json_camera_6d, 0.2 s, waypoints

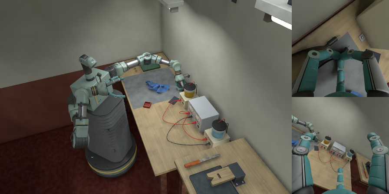R -162 -80 1307, 92 -26 29, 39 60 -70, 142, tips 0 -82 147, 71 41 147, -71 41 147. L 344 -68 1936, 27 94 19, 8 17 -98, 3, tips 0 8 130, 8 -4 132, -10 -4 132. Base. Camera 1285, -8 -74 -67
{"right": {"position": [-0.162, -0.080, 1.307], "rotation": [-0.006, -0.754, -0.656, 0.389, 0.603, -0.697], "gripper": 0.142, "thumb": [0.000, -0.082, 0.147], "index": [0.071, 0.041, 0.147], "middle": [-0.071, 0.041, 0.147]}, "left": {"position": [0.344, -0.068, 1.936], "rotation": [0.958, -0.283, 0.034, 0.085, 0.168, -0.982], "gripper": 0.003, "thumb": [0.000, 0.008, 0.130], "index": [0.008, -0.004, 0.132], "middle": [-0.010, -0.004, 0.132]}, "base": [0.000, 0.000, 0.000]}

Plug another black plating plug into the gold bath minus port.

{"right": {"position": [-0.162, -0.080, 1.307], "rotation": [-0.008, -0.754, -0.657, 0.389, 0.603, -0.697], "gripper": 0.142, "thumb": [0.000, -0.082, 0.147], "index": [0.071, 0.041, 0.147], "middle": [-0.071, 0.041, 0.147]}, "left": {"position": [0.334, -0.092, 1.917], "rotation": [0.954, -0.294, 0.061, 0.108, 0.146, -0.983], "gripper": 0.000, "thumb": [0.000, 0.005, 0.128], "index": [0.000, 0.000, 0.126], "middle": [-0.001, 0.000, 0.126]}, "base": [0.000, 0.000, 0.000]}
